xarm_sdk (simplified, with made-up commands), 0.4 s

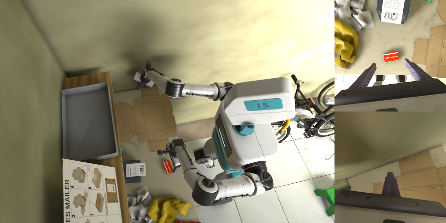R 525 -555 876, 32 -26 -91, -82 40 -41, 0. L 400 6 890, 10 2 -99, 18 -98 -1, 105. Base. Camera 521 372 2235, -11 -46 -88, -98 19 2
right.set_servo_cartesian([525.0, -555.0, 875.8, -155.9, -4.9, -117.9])
right.set_gripper_position(0)
left.set_servo_cartesian([400.1, 5.8, 889.5, -179.7, -6.1, 10.2])
left.set_gripper_position(697)
base.move(0.0, 0.0, 0.0)

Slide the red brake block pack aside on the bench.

right.set_servo_cartesian([532.3, -559.5, 837.9, -155.7, -4.9, -118.4])
right.set_gripper_position(2)
left.set_servo_cartesian([407.1, 1.9, 865.2, -180.0, -6.9, 10.9])
